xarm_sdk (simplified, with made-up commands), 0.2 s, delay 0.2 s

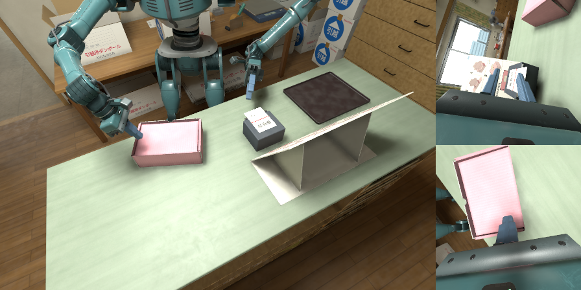R 580 -73 150, -3 37 -93, 100 10 0, 0. L 356 305 137, 97 -11 -21, -23 -13 -97, 36. Base. Camera 1029 248 695, -60 -8 -80, -5 100 -6
right.set_servo_cartesian([580.0, -72.6, 149.6, 179.8, -22.1, 95.5])
right.set_gripper_position(0)
left.set_servo_cartesian([356.4, 304.6, 136.6, -102.5, -8.5, -94.6])
left.set_gripper_position(282)
base.move(0.0, 0.0, 0.0)

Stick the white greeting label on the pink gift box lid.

right.set_servo_cartesian([579.8, -72.9, 149.5, 179.9, -22.2, 95.5])
left.set_servo_cartesian([356.2, 304.9, 127.1, -102.5, -8.4, -94.5])
base.move(0.1, 0.0, 0.0)
